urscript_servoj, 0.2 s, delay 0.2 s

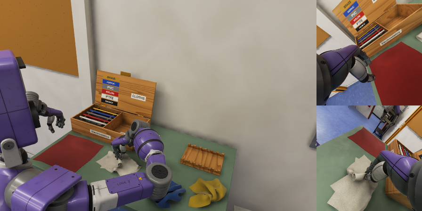R joints 113 45 -77 91 111 -71 -48, 526 -104 45, -1 0 -100, -1 100 0, 0, tips 15 38 125, 21 51 126, 3 51 127, -13 47 122. L joints 141 72 -92 129 72 -78 59, 482 242 130, 0 0 -100, -100 -1 0, 37, tips 15 -21 124, 21 -73 125, 4 -73 125, -13 -74 122. Torso joints 329. Base. Camera -201 -588 787, 83 33 -46, 40 -91 6
servoj([1.9805, 0.7811, -1.3403, 1.5940, 1.9300, -1.2409, -0.8422]) # right
rq_move(255) # right
set_thumb([0.015, 0.038, 0.125]) # right
set_index([0.021, 0.051, 0.126]) # right
set_middle([0.003, 0.051, 0.127]) # right
set_ring([-0.013, 0.047, 0.122]) # right
servoj([2.4535, 1.2594, -1.6119, 2.2491, 1.2550, -1.3646, 1.0359]) # left
rq_move(155) # left
set_thumb([0.015, -0.021, 0.124]) # left
set_index([0.021, -0.073, 0.125]) # left
set_middle([0.004, -0.073, 0.125]) # left
set_ring([-0.013, -0.074, 0.122]) # left
set_torso([0.329])
set_base([0.000, 0.000, 0.0000])

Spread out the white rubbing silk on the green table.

servoj([1.9412, 0.7843, -1.3469, 1.6001, 1.8992, -1.2045, -0.8530]) # right
set_thumb([0.016, 0.052, 0.120]) # right
set_index([0.020, 0.042, 0.122]) # right
set_middle([0.004, 0.045, 0.123]) # right
set_thumb([0.015, -0.020, 0.124]) # left
